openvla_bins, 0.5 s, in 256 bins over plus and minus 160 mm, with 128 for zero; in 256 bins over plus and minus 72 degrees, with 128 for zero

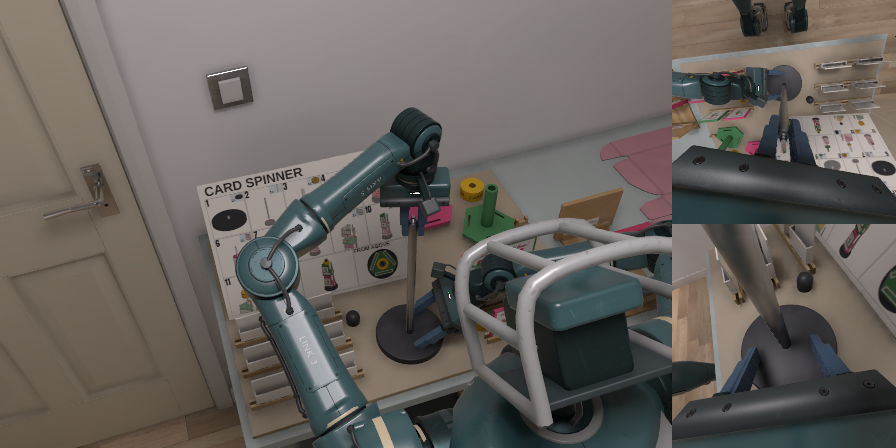R 166 209 1385, -68 56 48, -11 -72 69, 70. L 132 6 1167, 6 68 73, -100 2 7, 16. Base. Camera 1202, -6 -69 -73

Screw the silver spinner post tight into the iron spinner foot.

128 128 128 128 128 128 163 128 128 128 128 129 129 71 128 128 128
